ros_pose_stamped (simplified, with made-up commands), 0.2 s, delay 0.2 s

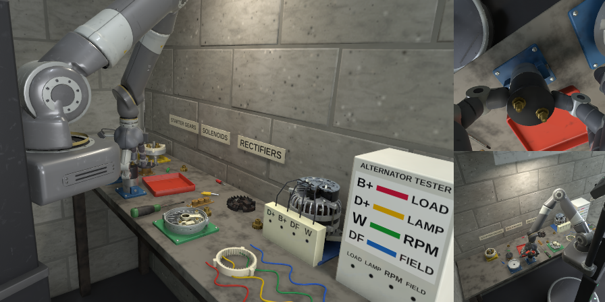R 452 227 78, 6 8 -100, 81 58 9, 47, tips 0 -36 159, 30 94 176, 0 35 161, -30 94 176. Base. Camera -317 -646 472, 82 51 -26, 53 -84 5
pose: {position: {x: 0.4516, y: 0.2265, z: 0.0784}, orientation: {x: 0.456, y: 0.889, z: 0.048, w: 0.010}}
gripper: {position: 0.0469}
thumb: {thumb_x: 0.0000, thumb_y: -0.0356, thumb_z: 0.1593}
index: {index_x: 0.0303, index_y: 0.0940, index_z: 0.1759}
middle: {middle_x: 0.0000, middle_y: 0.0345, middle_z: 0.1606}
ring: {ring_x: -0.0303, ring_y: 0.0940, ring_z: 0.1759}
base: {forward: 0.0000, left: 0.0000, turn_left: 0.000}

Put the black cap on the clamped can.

pose: {position: {x: 0.4530, y: 0.2271, z: 0.0689}, orientation: {x: 0.456, y: 0.889, z: 0.048, w: 0.010}}
gripper: {position: 0.0321}
thumb: {thumb_x: 0.0000, thumb_y: -0.0219, thumb_z: 0.1579}
index: {index_x: 0.0303, index_y: 0.0941, index_z: 0.1758}
middle: {middle_x: 0.0000, middle_y: 0.0084, middle_z: 0.1486}
ring: {ring_x: -0.0303, ring_y: 0.0941, ring_z: 0.1758}
base: {forward: -0.0001, left: 0.0000, turn_left: 0.000}
